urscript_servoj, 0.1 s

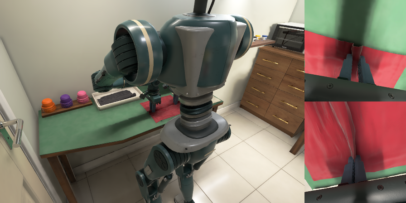R joints 74 46 -125 112 -123 54 -6, 317 -211 753, 0 1 -100, 100 -6 0, 2. L joints 54 9 -98 90 53 -79 -4, 323 -31 753, 1 1 -100, 100 -4 1, 14. Torso joints 444. Base. Camera -383 434 1374, 70 -46 -55, -54 -84 2
servoj([1.2911, 0.8105, -2.1786, 1.9608, -2.1513, 0.9381, -0.1086]) # right
rq_move(250) # right
servoj([0.9346, 0.1528, -1.7160, 1.5794, 0.9170, -1.3822, -0.0708]) # left
rq_move(223) # left
set_torso([0.444])
set_base([0.000, 0.000, 0.0000])

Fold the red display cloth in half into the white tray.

servoj([1.2864, 0.8084, -2.1810, 1.9537, -2.1498, 0.9343, -0.1116]) # right
rq_move(243) # right
servoj([0.9348, 0.1514, -1.7159, 1.5682, 0.9200, -1.3806, -0.0776]) # left
rq_move(227) # left
